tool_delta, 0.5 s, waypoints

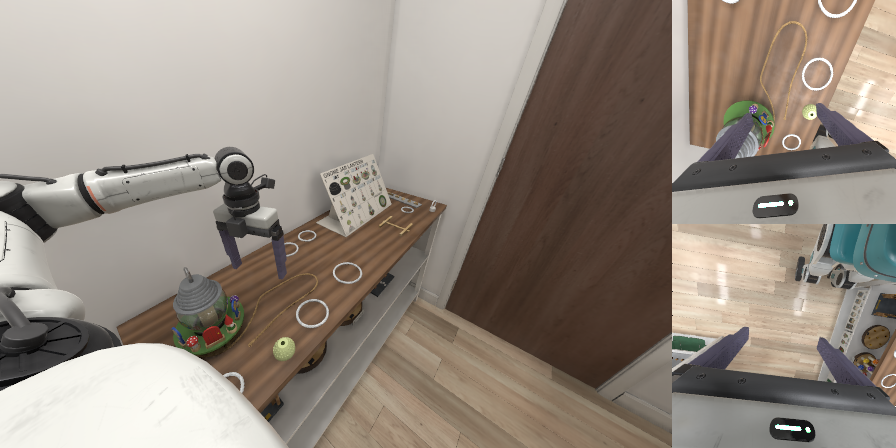R 378 212 -113, 0 100 0, -77 0 64, 128. L -193 390 418, 0 100 0, 96 0 -27, 118. Base. Head 40 32. Camera 589, 0 53 85, 100 0 0

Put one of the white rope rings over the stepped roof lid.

R500500500 L553587626500501501505 B500500500 E500500
